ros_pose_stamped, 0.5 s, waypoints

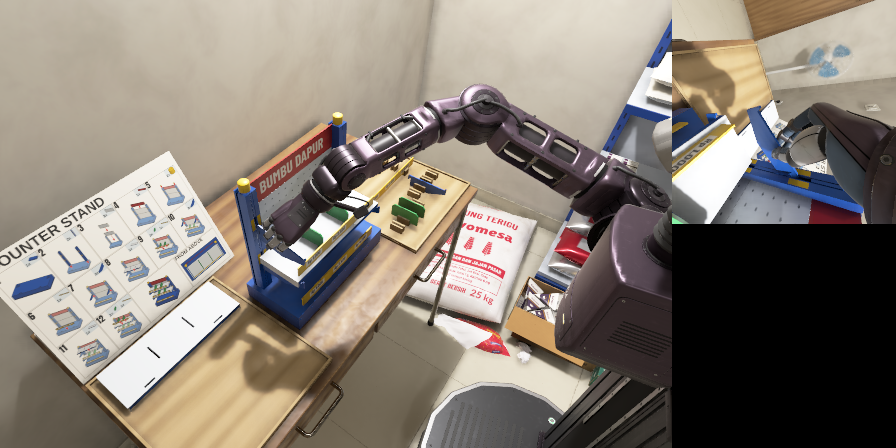R 634 88 237, 56 -6 -83, 10 99 0, 0, tips 13 33 105, 18 45 105, 4 44 104, -10 40 102, -24 42 92. Base. Camera 291 555 873, 30 -63 -72, -90 -44 0
pose: {position: {x: 0.6336, y: 0.0883, z: 0.2367}, orientation: {x: 0.048, y: 0.954, z: -0.016, w: 0.295}}
gripper: {position: 0.0000}
thumb: {thumb_x: 0.0127, thumb_y: 0.0330, thumb_z: 0.1047}
index: {index_x: 0.0183, index_y: 0.0451, index_z: 0.1050}
middle: {middle_x: 0.0039, middle_y: 0.0440, middle_z: 0.1039}
ring: {ring_x: -0.0098, ring_y: 0.0401, ring_z: 0.1016}
little: {little_x: -0.0235, little_y: 0.0418, little_z: 0.0919}
base: {forward: 0.0000, left: 0.0000, turn_left: 0.000}

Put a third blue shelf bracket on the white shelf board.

pose: {position: {x: 0.6345, y: 0.0865, z: 0.2327}, orientation: {x: 0.047, y: 0.955, z: -0.015, w: 0.293}}
thumb: {thumb_x: 0.0118, thumb_y: 0.0414, thumb_z: 0.1014}
index: {index_x: 0.0173, index_y: 0.0400, index_z: 0.1036}
middle: {middle_x: 0.0034, middle_y: 0.0402, middle_z: 0.1024}
ring: {ring_x: -0.0099, ring_y: 0.0399, ring_z: 0.1011}
base: {forward: -0.0002, left: -0.0005, turn_left: 0.000}
